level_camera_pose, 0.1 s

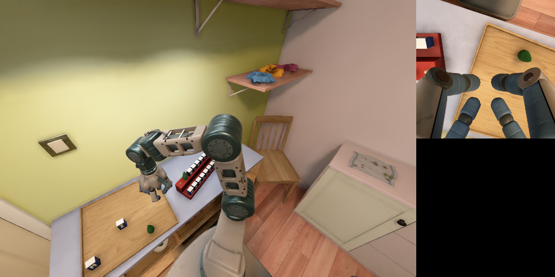R -226 581 345, 0 100 0, -98 0 -20, 28, tips 0 -23 157, 24 0 158, 0 24 157, -24 0 158. Base. Camera 1581, 0 62 79, 100 0 0
R443645336500600500402500480028t500500500i500500500m500500500r500500500 B500500500

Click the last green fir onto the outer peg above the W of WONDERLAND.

R436659322500600500402500480029t500501500m500499500
